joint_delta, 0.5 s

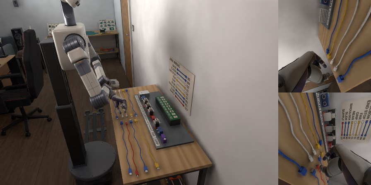R joints 19 28 -89 104 -25 -110 64, 318 -186 59, 1 -71 -71, 100 2 0, 8, tips 15 30 124, 15 63 125, 6 44 75, -10 40 66, -22 39 59. L joints 17 35 -88 108 -25 -109 66, 305 237 58, -1 71 -71, -100 -1 -1, 8, tips 15 -30 125, 15 -63 125, 6 -44 75, -10 -40 66, -22 -39 59. Torso joints 887. Base. Camera 211 -1341 850, 18 86 -48, 97 -22 -4

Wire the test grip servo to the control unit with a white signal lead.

R501496500498500497498501t500500500i500501500m500500500r500500500l500500500 L499504501501501504502499i499500500m500500500r500500500l500500500 B500519501
